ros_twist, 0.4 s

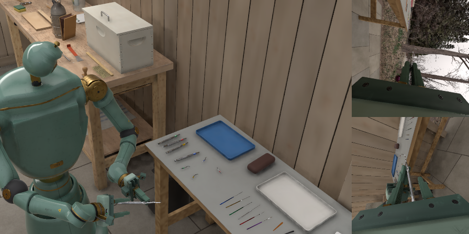R 563 130 103, -6 92 -39, 49 -32 -81, 40. L 564 221 85, 99 12 -2, 3 -6 100, 7. Camera 1563 -346 1291, -67 47 -57, 56 83 2

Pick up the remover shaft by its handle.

right_twist: {linear: {x: -0.003, y: 0.040, z: -0.012}, angular: {x: 0.02, y: -0.02, z: 0.00}}
right_gripper: {position: 0.024}
left_twist: {linear: {x: 0.000, y: 0.000, z: 0.000}, angular: {x: 0.00, y: 0.00, z: 0.00}}
left_gripper: {position: 0.000}
